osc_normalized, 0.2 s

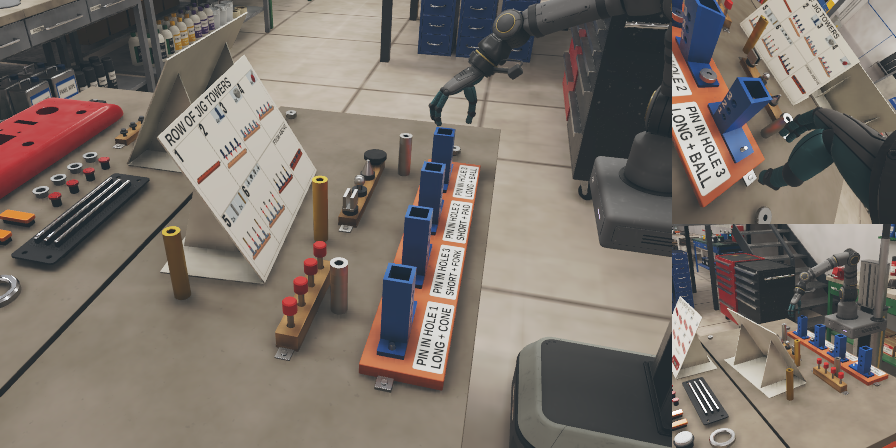R 505 58 1009, 0 0 -100, 93 36 0, 54, tips 13 6 104, 17 73 105, 3 73 105. Base. Camera 426 1294 1521, 23 -81 -54, -96 -27 0

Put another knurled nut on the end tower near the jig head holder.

[-0.008, -0.218, -0.183, 0.004, 0.000, 0.083, -0.36, 0.000, 0.000, 0.000, 0.000, 0.000, 0.000, 0.000, 0.000, 0.000, 0.000, 0.000, 0.000]
